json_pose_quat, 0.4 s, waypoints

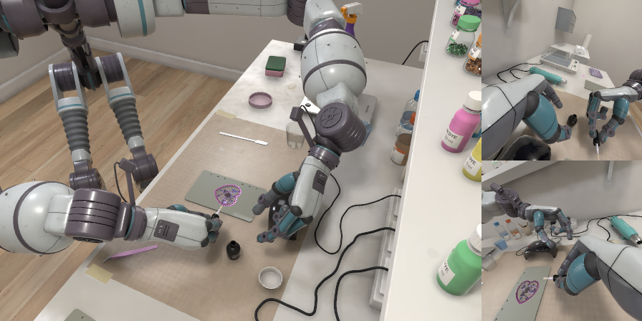R 735 212 49, -44 57 -70, 78 62 1, 0, tips 21 45 153, 24 69 155, 9 55 79. L 801 306 87, -19 -68 -71, -97 26 0, 29, tips 22 -24 153, 22 -92 155, 9 -54 93. Camera 1212 105 700, -67 25 -69, 35 94 0
{"right": {"position": [0.735, 0.212, 0.049], "rotation": [0.348, -0.397, -0.831, -0.175], "gripper": 0.000, "thumb": [0.021, 0.045, 0.153], "index": [0.024, 0.069, 0.155], "middle": [0.009, 0.055, 0.079]}, "left": {"position": [0.801, 0.306, 0.087], "rotation": [0.305, 0.563, -0.732, 0.232], "gripper": 0.029, "thumb": [0.022, -0.024, 0.153], "index": [0.022, -0.092, 0.155], "middle": [0.009, -0.054, 0.093]}}

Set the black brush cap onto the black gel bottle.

{"right": {"position": [0.741, 0.215, 0.094], "rotation": [0.237, -0.370, -0.886, -0.151], "thumb": [0.024, 0.054, 0.150], "index": [0.026, 0.060, 0.152]}, "left": {"position": [0.800, 0.306, 0.087], "middle": [0.009, -0.054, 0.092]}}
